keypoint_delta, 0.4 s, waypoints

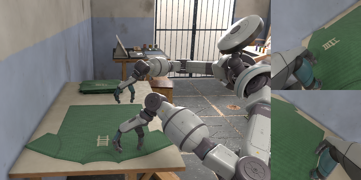R -65 614 1653, 1 100 0, -100 1 -7, 65, tips 21 16 153, 30 100 155, 6 101 154. L -23 616 1043, 0 100 0, 100 0 8, 64, tips 21 -16 153, 30 -100 155, 6 -101 154. Base. Camera 658, 0 31 95, 100 -1 0

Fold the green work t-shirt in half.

R498523499507499501498500501t500500500i500500500m500500500 L501521499504500500495500500t500500500i500500500m500500500
